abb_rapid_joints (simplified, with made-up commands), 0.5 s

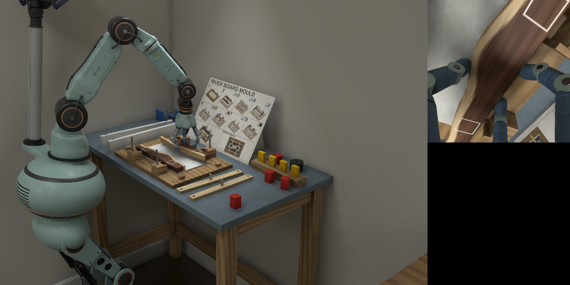R joints 23 23 112 10 39 -29, 402 -159 58, 0 6 -100, 100 -2 0, 60, tips 0 -44 147, 28 20 146, -29 20 146. Torso joints 270. Base. Camera -924 -1851 931, 61 70 -37, 75 -66 0
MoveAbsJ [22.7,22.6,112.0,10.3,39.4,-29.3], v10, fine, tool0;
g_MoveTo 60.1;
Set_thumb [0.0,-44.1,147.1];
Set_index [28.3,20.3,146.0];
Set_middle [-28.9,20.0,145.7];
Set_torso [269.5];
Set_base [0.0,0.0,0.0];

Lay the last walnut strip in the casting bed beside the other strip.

MoveAbsJ [23.2,22.8,112.7,12.2,38.3,-32.2], v20, fine, tool0;
g_MoveTo 45.9;
Set_thumb [0.0,-32.7,144.9];
Set_index [28.9,12.5,145.2];
Set_middle [-29.7,13.6,145.0];
Set_base [0.0,-0.2,0.0];
